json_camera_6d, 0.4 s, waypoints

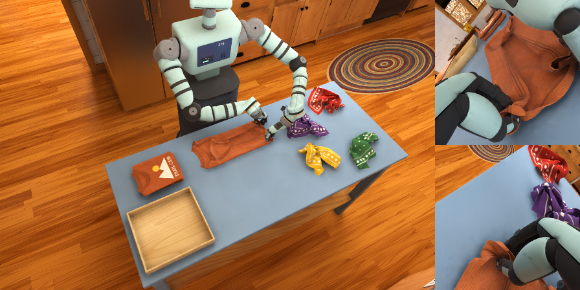R 225 -118 1601, -14 59 79, 93 -20 32, 1, tips 14 37 101, 17 51 104, 4 52 104. L 280 -39 1548, -14 61 78, 85 -33 41, 2, tips 14 -35 101, 17 -49 104, 3 -50 103. Base. Camera 2098, 3 -57 -82
{"right": {"position": [0.225, -0.118, 1.601], "rotation": [-0.350, -0.780, 0.519, 0.926, -0.204, 0.318], "gripper": 0.001, "thumb": [0.014, 0.037, 0.101], "index": [0.017, 0.051, 0.104], "middle": [0.004, 0.052, 0.104]}, "left": {"position": [0.280, -0.039, 1.548], "rotation": [-0.513, -0.716, 0.474, 0.848, -0.334, 0.412], "gripper": 0.002, "thumb": [0.014, -0.035, 0.101], "index": [0.017, -0.049, 0.104], "middle": [0.003, -0.050, 0.103]}, "base": [0.000, 0.000, 0.000]}

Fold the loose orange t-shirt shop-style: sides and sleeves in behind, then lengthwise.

{"right": {"position": [0.220, -0.114, 1.602], "rotation": [-0.351, -0.780, 0.518, 0.925, -0.203, 0.321], "gripper": 0.000, "thumb": [0.016, 0.055, 0.093], "index": [0.017, 0.034, 0.098], "middle": [0.003, 0.044, 0.102]}, "left": {"position": [0.276, -0.035, 1.548], "rotation": [-0.512, -0.717, 0.473, 0.848, -0.336, 0.409], "gripper": 0.000, "thumb": [0.015, -0.053, 0.093], "index": [0.017, -0.034, 0.098], "middle": [0.004, -0.044, 0.101]}, "base": [0.000, 0.000, 0.000]}
